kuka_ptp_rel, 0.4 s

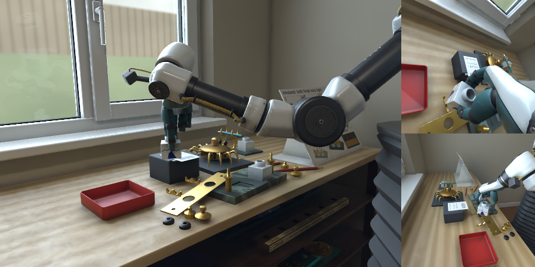R joints 46 -9 69 -44 -100 68, 594 -257 151, 0 0 -100, 27 -96 0, 45, tips 15 17 124, 23 77 125, 6 77 125, -10 43 56, -22 42 51. Torso joints 318. Base. Camera 387 515 317, 17 -97 -18, -99 -16 -2

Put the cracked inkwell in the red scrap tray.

PTP_REL {A1 -0.32, A2 -0.48, A3 0.88, A4 -0.69, A5 -0.33, A6 -0.28}
GRIP(29.7)
SET_base({forward 68.7, left -62.8, turn_left 7.58})
